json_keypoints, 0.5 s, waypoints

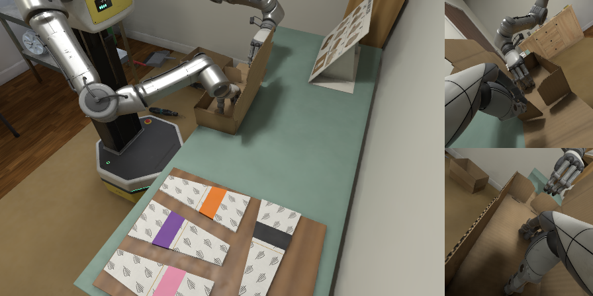R 609 -27 817, 2 1 -100, 4 100 1, 98, tips 10 -5 134, 25 113 134, 7 106 134, -11 109 131. L 620 209 885, 2 -38 -92, -5 92 -38, 0, tips 18 -47 134, 25 -58 135, 6 -55 135, -11 -55 131. Base. Camera 947 -753 1525, -28 58 -76, 90 44 0
{"right": {"points": [607.2, -27.8, 936.5, 606.7, -85.5, 815.9, 611.6, 32.3, 817.1], "thumb": [9.5, -4.6, 134.5], "index": [24.6, 112.8, 133.8], "middle": [7.1, 106.2, 133.9], "ring": [-11.3, 109.2, 131.4]}, "left": {"points": [616.6, 254.3, 996.0, 619.0, 217.8, 881.3, 620.1, 199.3, 888.9], "thumb": [18.0, -47.3, 133.8], "index": [25.3, -58.4, 135.1], "middle": [6.0, -54.6, 134.9], "ring": [-11.0, -55.0, 131.5]}, "base": [0.0, 0.0, 0.000]}

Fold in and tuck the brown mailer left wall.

{"right": {"points": [607.3, -28.5, 923.8, 605.6, -79.2, 804.0, 609.7, 21.2, 803.6], "thumb": [9.6, 5.7, 135.9], "index": [24.5, 109.3, 135.3], "middle": [6.1, 104.8, 136.0], "ring": [-11.2, 109.6, 131.3]}, "left": {"points": [604.1, 230.1, 966.6, 606.6, 194.5, 851.6, 607.7, 175.6, 859.2], "thumb": [18.4, -50.1, 132.8], "index": [24.8, -56.1, 134.3], "middle": [6.2, -53.4, 134.8]}, "base": [0.1, -0.1, 0.000]}
